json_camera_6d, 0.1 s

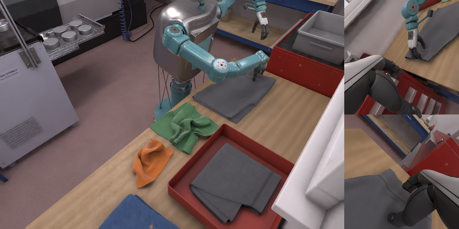R 542 -239 1376, 0 68 74, 66 -55 51, 49, tips 14 14 124, 21 79 125, 4 78 126. L 569 -532 1420, 0 67 74, -36 -69 63, 83, tips 15 3 125, 21 -96 126, 4 -96 125. Base. Camera 867, 0 -68 -74
{"right": {"position": [0.542, -0.239, 1.376], "rotation": [-0.755, -0.482, 0.444, 0.656, -0.555, 0.512], "gripper": 0.049, "thumb": [0.014, 0.014, 0.124], "index": [0.021, 0.079, 0.125], "middle": [0.004, 0.078, 0.126]}, "left": {"position": [0.569, -0.532, 1.420], "rotation": [-0.933, 0.262, -0.246, -0.359, -0.690, 0.628], "gripper": 0.083, "thumb": [0.015, 0.003, 0.125], "index": [0.021, -0.096, 0.126], "middle": [0.004, -0.096, 0.125]}, "base": [0.000, 0.000, 0.000]}

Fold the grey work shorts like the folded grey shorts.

{"right": {"position": [0.539, -0.234, 1.376], "rotation": [-0.755, -0.485, 0.442, 0.656, -0.557, 0.509], "gripper": 0.021, "thumb": [0.017, 0.039, 0.119], "index": [0.021, 0.063, 0.122], "middle": [0.004, 0.069, 0.123]}, "left": {"position": [0.570, -0.532, 1.420], "rotation": [-0.933, 0.262, -0.246, -0.359, -0.690, 0.628], "gripper": 0.083, "thumb": [0.015, 0.003, 0.125], "index": [0.021, -0.096, 0.126], "middle": [0.004, -0.096, 0.125]}, "base": [0.000, 0.000, 0.000]}
